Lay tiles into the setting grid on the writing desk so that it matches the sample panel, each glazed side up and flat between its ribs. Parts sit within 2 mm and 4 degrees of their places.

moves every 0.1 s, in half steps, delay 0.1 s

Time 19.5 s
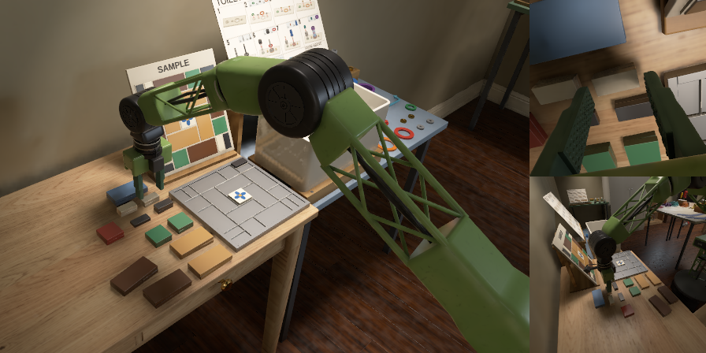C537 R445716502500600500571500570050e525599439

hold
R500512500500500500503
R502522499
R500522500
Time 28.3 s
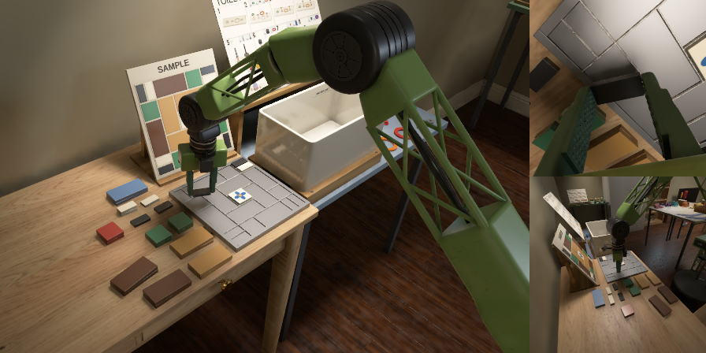C537 R481710501499600500596501528046e544576438

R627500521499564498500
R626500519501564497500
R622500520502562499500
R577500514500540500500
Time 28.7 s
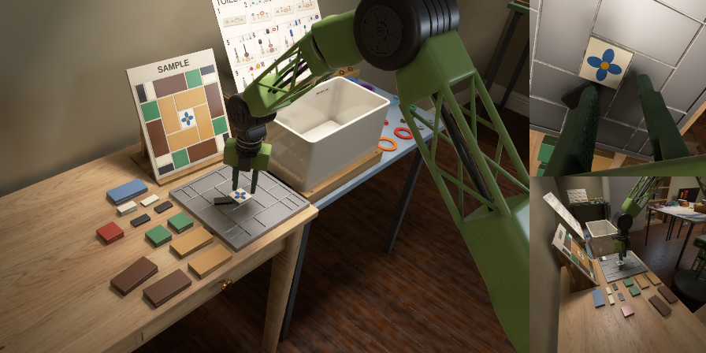C537 R508710506500600500598500480036e559567442

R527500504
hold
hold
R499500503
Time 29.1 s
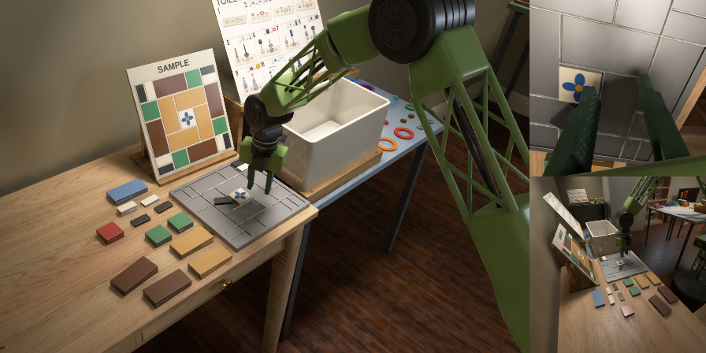C537 R515710507499600500595500468036e565564444

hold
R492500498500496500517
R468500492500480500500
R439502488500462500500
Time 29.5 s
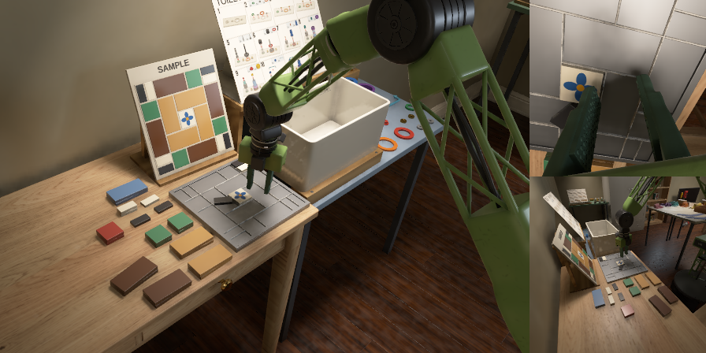C537 R513710507500600500596500471039e565565444

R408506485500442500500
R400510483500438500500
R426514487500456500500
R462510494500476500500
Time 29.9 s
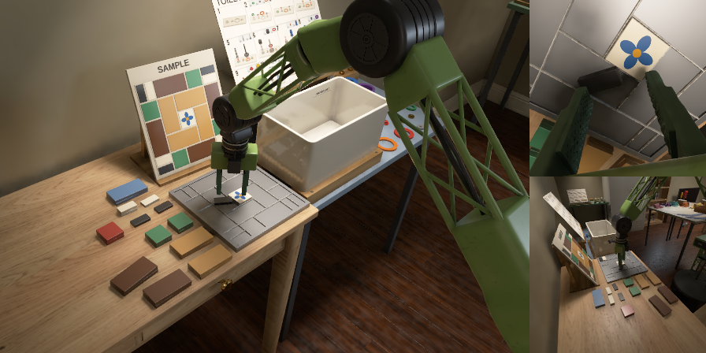C537 R495712503500600500599500511053e555570441

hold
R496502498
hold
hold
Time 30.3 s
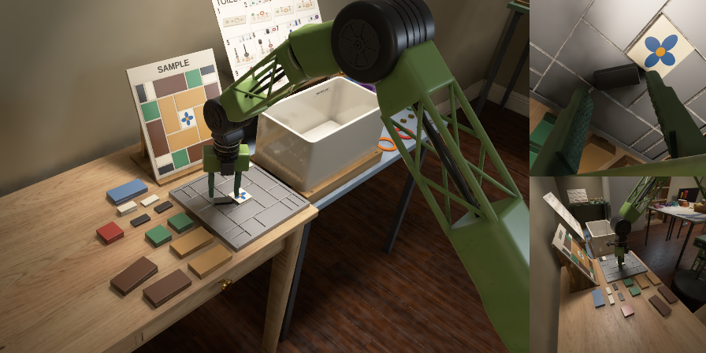C537 R492713503500600500599500517053e551572441

hold
hold
R503500501
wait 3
R498514501496500493500
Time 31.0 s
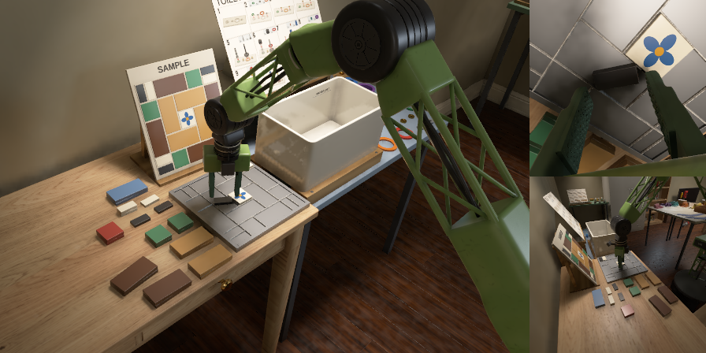C537 R492713503500600500599500517053e552572441

R498528501491500489500
R497530502492500491500
R500516500
R500506500
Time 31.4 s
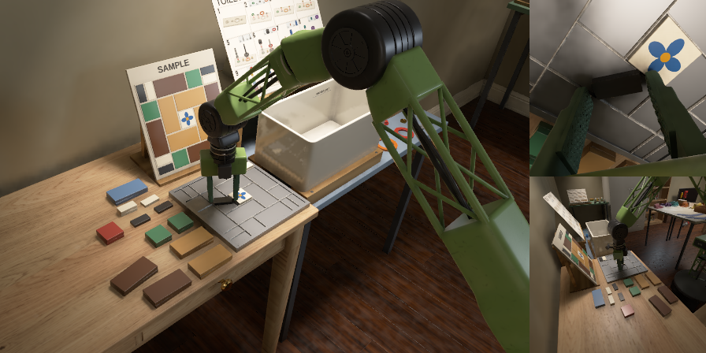C537 R492717503505600495598495517053e548577444

R500504500
hold
hold
R500500500500498500482
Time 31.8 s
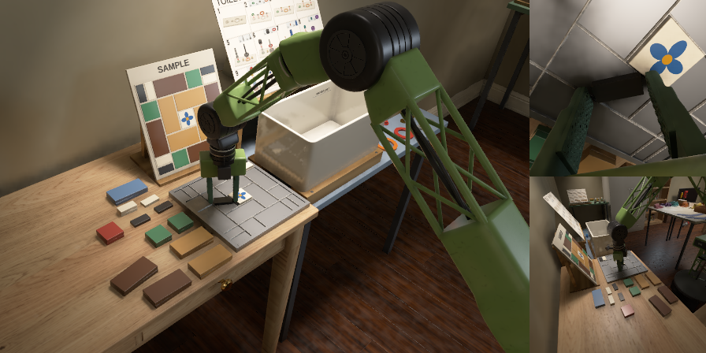C537 R492718503506600495598495517053e548578444

hold
hold
hold
hold
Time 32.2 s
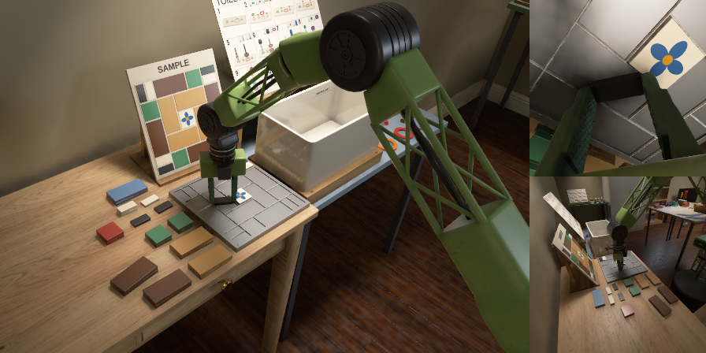C537 R492718503506600495598495518045e548578444

hold
R500490500
R500472500
R510464501501506502500
R527470504503516501500
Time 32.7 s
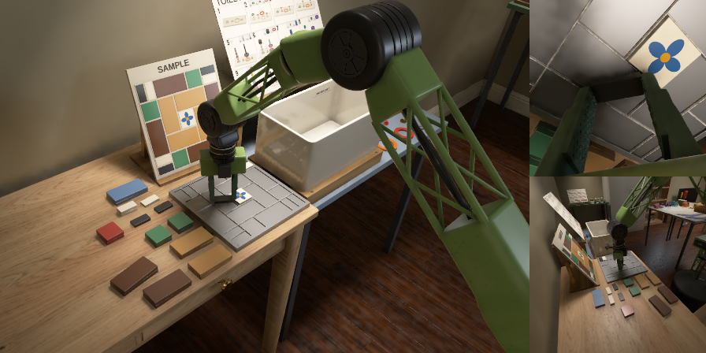C537 R492716503506600495598495518045e549577443

R554482509503530501500
R580488516503546501500
R599492515506556501500
R602498516506558501500
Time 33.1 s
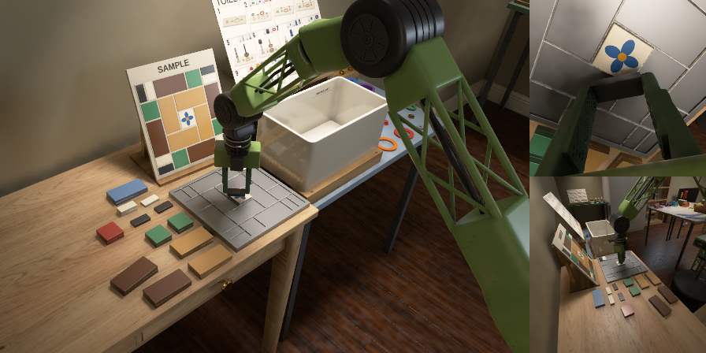C537 R503711505504600496600496496045e557570443

R603500517506558501500
R604502519503558501500
R598506516503554501500
R587514514503550501500
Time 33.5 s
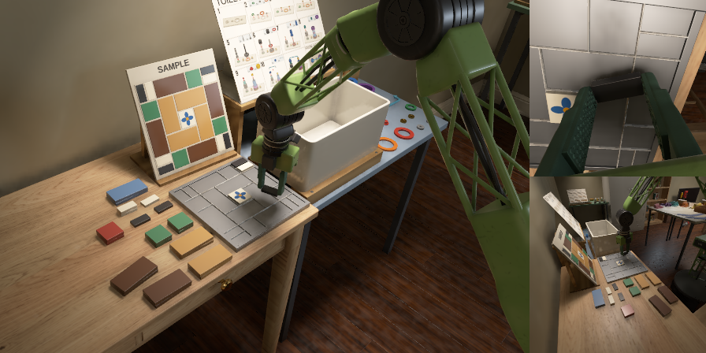C537 R525711509501600498589498454045e570563446

R566518511503538501500
R541516507501522502500
R518512502501510502500
hold
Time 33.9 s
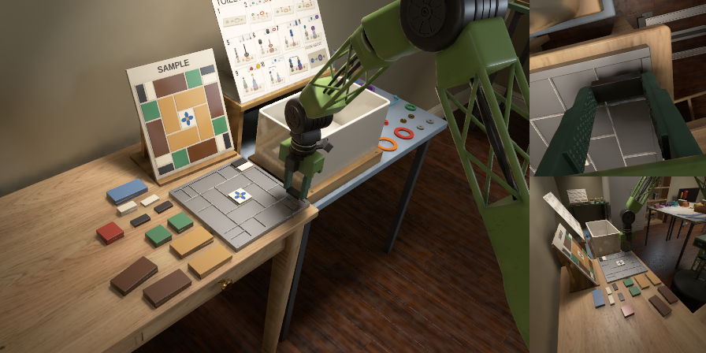C537 R540714511500600500572500431045e578561449

R500500500
hold
hold
R501512502499500498500
R499520503
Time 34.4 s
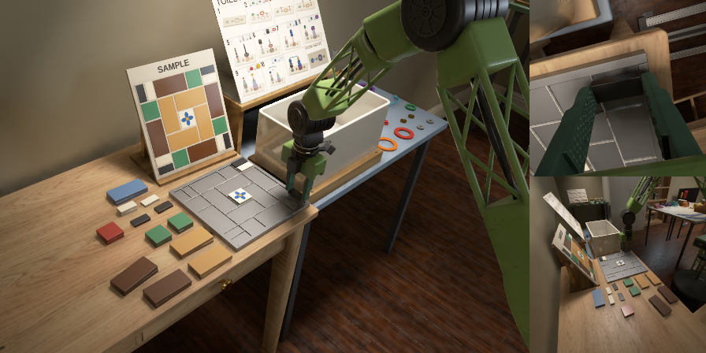C537 R541715511500600500571500430045e579561450

R498520501
R499512498
hold
hold
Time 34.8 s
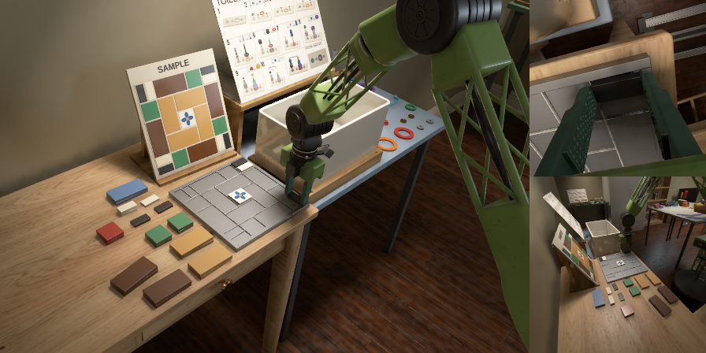C537 R540718511500600500571500430045e577564451

R500504500
hold
R500504500500502500510
R500504500500502500505
hold
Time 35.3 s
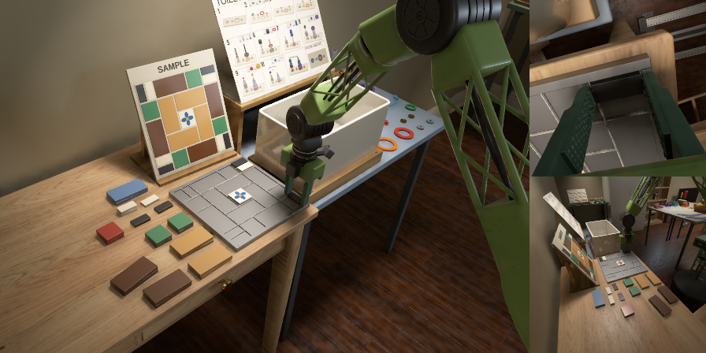C537 R540719511500600500570500429052e578564451

hold
R500490500
R500476500
R490470492
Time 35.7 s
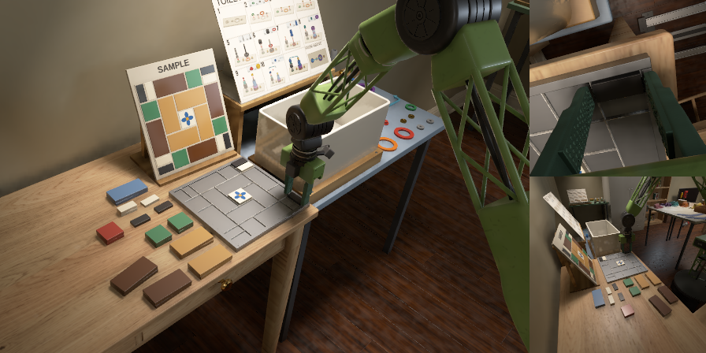C537 R540718511500600500570500429050e578564451

R474476479500498500500
R446484459500496500500
R419488437500496500500
R402494422499496498500
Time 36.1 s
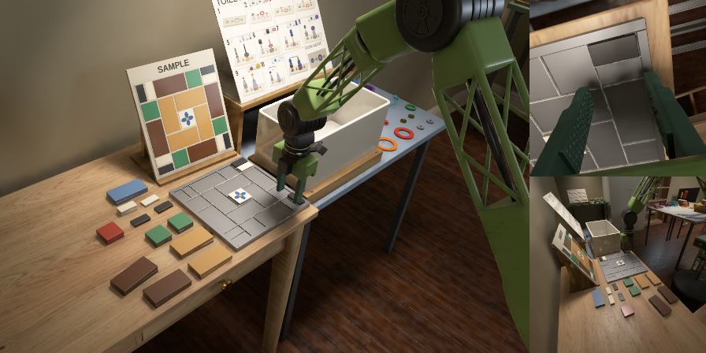C537 R532713505500600500572500430050e575560446

R398498417500494500500
R398500419500494500500
R397500418500496500500
R397502418500496500500
